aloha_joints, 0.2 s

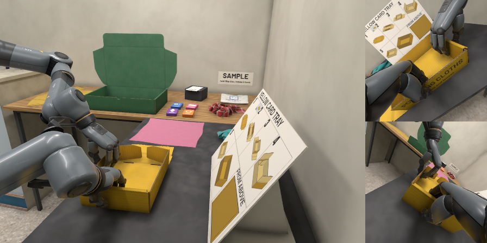R joints 23 26 -17 97 69 -78 -48, 560 -98 26, 2 18 -98, 22 96 18, 10, tips 17 41 121, 25 67 124, 6 68 124, -15 68 120. L joints 55 55 -80 119 30 -62 74, 524 52 38, -5 0 -100, -96 28 5, 0, tips 17 -38 123, 24 -53 124, 6 -52 123, -13 -51 120. Torso joints 633. Base. Camera 721 -630 444, 7 93 -35, 100 -7 1
[0.959, 0.965, -1.391, 2.083, 0.532, -1.074, 1.299, 0.00, 0.017, -0.038, 0.123, 0.024, -0.053, 0.124, 0.006, -0.052, 0.123, -0.013, -0.051, 0.120, 0.393, 0.446, -0.298, 1.696, 1.200, -1.362, -0.837, 0.11, 0.017, 0.041, 0.121, 0.025, 0.067, 0.124, 0.006, 0.068, 0.124, -0.015, 0.068, 0.120, 0.633, 0.000, 0.000, 0.000]

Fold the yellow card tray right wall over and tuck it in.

[0.956, 0.968, -1.393, 2.080, 0.532, -1.073, 1.299, 0.00, 0.020, -0.062, 0.113, 0.023, -0.039, 0.117, 0.006, -0.049, 0.122, -0.013, -0.047, 0.119, 0.391, 0.448, -0.299, 1.700, 1.190, -1.360, -0.829, 0.00, 0.020, 0.056, 0.114, 0.024, 0.052, 0.119, 0.006, 0.062, 0.122, -0.015, 0.066, 0.120, 0.633, 0.000, 0.000, 0.000]
